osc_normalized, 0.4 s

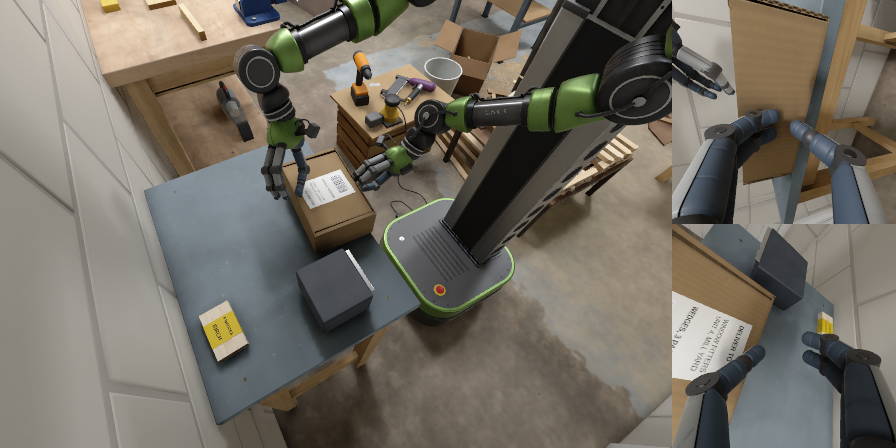R 634 -84 129, 31 70 -64, 74 25 63, 40, tips 0 -29 145, 12 28 147, -12 28 147. L 454 -87 38, 95 2 -30, -30 -1 -95, 12, tips 0 15 145, 12 -13 146, -12 -15 147. Base. Camera 753 320 662, -26 -46 -85, -88 48 2

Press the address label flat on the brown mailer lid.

[0.049, 0.010, -0.006, 0.000, 0.000, 0.000, 0.37, 0.000, 0.000, 0.000, 0.000, 0.000, 0.000, 0.000, 0.000, 0.000, 0.117, 0.006, 0.002, 0.000, 0.000, 0.000, 0.80, 0.000, 0.000, 0.000, 0.000, -0.004, 0.006, 0.000, 0.000, 0.000, -0.002, 0.000, 0.000]
